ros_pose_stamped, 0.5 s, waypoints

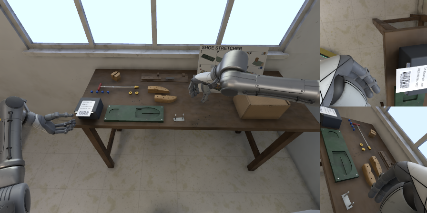R 610 -239 243, -7 -4 -100, 86 50 -9, 36, tips 14 25 134, 24 76 135, 6 77 135, -11 77 131. L 645 370 128, 35 -92 -19, 15 -14 98, 28, tips 15 -29 134, 25 -72 135, 7 -73 135, -12 -73 131. Base. Head -7 49. Camera 133 -8 754, 65 -8 -75, -12 -99 0
right_pose: {position: {x: 0.6101, y: -0.2386, z: 0.2431}, orientation: {x: -0.499, y: -0.866, z: 0.038, w: 0.021}}
right_gripper: {position: 0.0356}
right_thumb: {thumb_x: 0.0143, thumb_y: 0.0247, thumb_z: 0.1345}
right_index: {index_x: 0.0243, index_y: 0.0762, index_z: 0.1349}
right_middle: {middle_x: 0.0064, middle_y: 0.0769, middle_z: 0.1351}
right_ring: {ring_x: -0.0112, ring_y: 0.0772, ring_z: 0.1314}
left_pose: {position: {x: 0.6452, y: 0.3697, z: 0.1281}, orientation: {x: 0.751, y: 0.174, z: 0.089, w: 0.630}}
left_gripper: {position: 0.0279}
left_thumb: {thumb_x: 0.0149, thumb_y: -0.0286, thumb_z: 0.1342}
left_index: {index_x: 0.0248, index_y: -0.0722, index_z: 0.1354}
left_middle: {middle_x: 0.0066, middle_y: -0.0730, middle_z: 0.1352}
left_ring: {ring_x: -0.0118, ring_y: -0.0727, ring_z: 0.1310}
base: {forward: 0.0000, left: 0.0000, turn_left: 0.000}
head: {pan: -0.118, tilt: 0.850}

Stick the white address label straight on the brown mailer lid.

right_pose: {position: {x: 0.6102, y: -0.2390, z: 0.2429}, orientation: {x: -0.499, y: -0.866, z: 0.038, w: 0.021}}
right_gripper: {position: 0.0258}
right_thumb: {thumb_x: 0.0153, thumb_y: 0.0307, thumb_z: 0.1335}
right_index: {index_x: 0.0253, index_y: 0.0732, index_z: 0.1349}
right_middle: {middle_x: 0.0064, middle_y: 0.0719, middle_z: 0.1351}
right_ring: {ring_x: -0.0112, ring_y: 0.0722, ring_z: 0.1314}
left_pose: {position: {x: 0.6647, y: 0.3605, z: 0.0910}, orientation: {x: 0.751, y: 0.174, z: 0.089, w: 0.630}}
left_gripper: {position: 0.0280}
left_thumb: {thumb_x: 0.0151, thumb_y: -0.0278, thumb_z: 0.1335}
left_index: {index_x: 0.0247, index_y: -0.0723, index_z: 0.1349}
left_ring: {ring_x: -0.0117, ring_y: -0.0720, ring_z: 0.1309}
base: {forward: 0.0000, left: -0.0001, turn_left: 0.000}
